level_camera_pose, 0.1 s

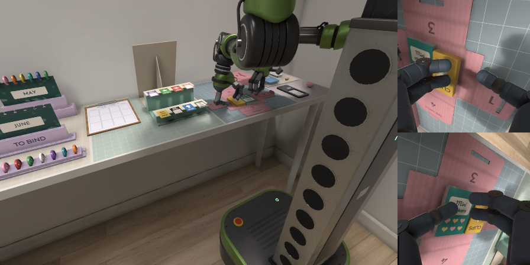R 236 358 843, -31 86 -40, -53 -51 -67, 14, tips 0 -16 129, 12 15 131, -12 15 131. L 132 371 798, 39 90 19, -80 43 -42, 31, tips 0 25 130, 12 -23 131, -12 -24 131. Base. Camera 1199, -2 55 84, 100 3 0
R559589461469586460447449433014t500500500i500500500m500500500 L533593450539590519420543458031t500500500i500500500m500500500 B500500500

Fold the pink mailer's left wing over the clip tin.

R559590460468586459448448432014 L533593449538591519419542460031
